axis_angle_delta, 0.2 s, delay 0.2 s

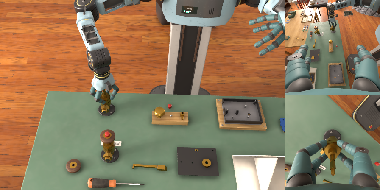R 495 -370 87, 0 0 -100, -64 77 1, 22, tips 19 -20 130, 19 18 130, -19 20 130, -19 -18 130. L 470 163 424, 5 -81 -59, -99 1 -11, 112, tips 19 66 131, 19 -66 131, -19 -66 131, -19 66 131. Base. Camera 1370 -155 1159, -64 -4 -77, -8 100 1

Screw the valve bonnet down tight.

right position: 0.0 0.0 0.1; rotation: 0.00 0.00 -1.00 55.6; gripper: 0.7; thumb: 0.0 1.9 -0.8; index: 0.0 -2.7 -1.4; middle: 0.0 -2.9 -1.4; ring: 0.0 2.7 -1.4
left position: 0.0 0.0 0.0; rotation: -0.53 -0.85 0.00 0.1
base: 0.0 0.0 0.0
